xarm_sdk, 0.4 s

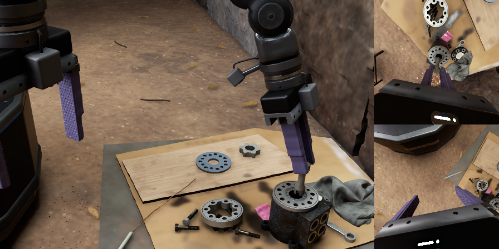R 461 20 299, 0 0 -100, 0 100 0, 110. L 701 366 167, 34 0 -94, 1 100 0, 22. Camera 855 -278 601, -45 74 -50, 85 52 1
right.set_servo_cartesian([461.2, 20.0, 298.8, -179.9, -0.1, 180.0])
right.set_gripper_position(850)
left.set_servo_cartesian([700.9, 365.6, 166.8, 179.9, 19.6, 179.5])
left.set_gripper_position(170)

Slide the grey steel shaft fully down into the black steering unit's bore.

right.set_servo_cartesian([461.1, 19.8, 298.8, -179.9, -0.1, 180.0])
left.set_servo_cartesian([695.6, 368.0, 167.1, 180.2, 19.8, 164.7])
left.set_gripper_position(93)
